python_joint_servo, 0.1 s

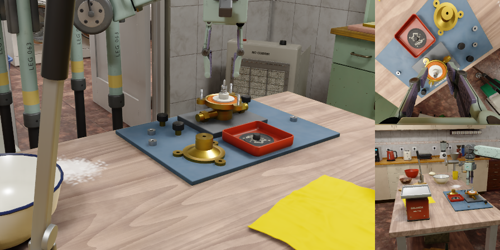R joints -59 109 78 103 68 97 -3, 693 28 140, 0 0 -100, -71 -70 0, 43. Torso joints 501. Camera 1341 -631 371, -70 61 -36, 65 76 2
arm.servo_j([-1.025, 1.906, 1.353, 1.802, 1.190, 1.693, -0.046])
arm.gripper.move(0.043)
torso.move(0.501)

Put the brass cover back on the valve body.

arm.servo_j([-0.919, 1.906, 1.397, 1.741, 1.209, 1.673, -0.080])
